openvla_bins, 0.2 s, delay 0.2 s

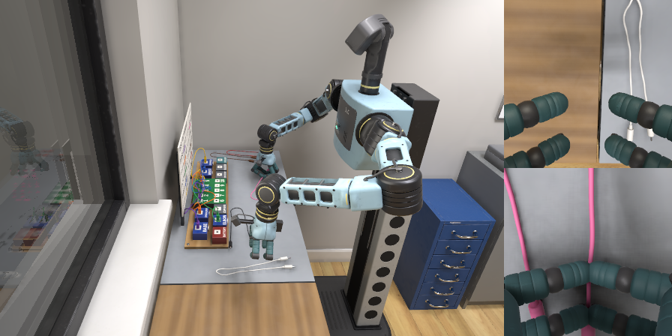R 58 45 1689, -4 88 47, -92 -22 32, 0, tips 19 -4 109, 19 7 109, -19 6 107, -19 -6 107. L 16 246 1046, -16 87 47, -6 -48 87, 27, tips 19 22 109, 19 -21 109, -19 -22 109, -19 21 109. Base. Camera 854, 4 -88 -48

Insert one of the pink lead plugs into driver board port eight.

106 118 96 98 123 147 0 128 129 127 128 127 127 128 126 127 128 130 127 128 128 128 128 128 128 61 128 128 128 128 128 128 128 128 128 128 128 128 128 128 128
